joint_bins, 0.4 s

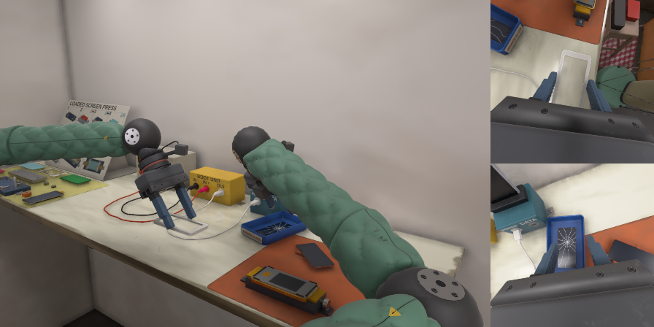R joints 89 2 -77 87 -124 89 65, 806 304 942, 54 17 -83, 30 -96 -1, 55. L joints -28 96 41 133 -65 65 -24, 550 342 950, 20 -52 -83, -93 -37 0, 58. Torso joints 463. Camera 234 -439 1297, 51 82 -25, 85 -53 0

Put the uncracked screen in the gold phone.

121 152 134 147 143 102 74 127 128 127 128 128 128 128 128 111 128
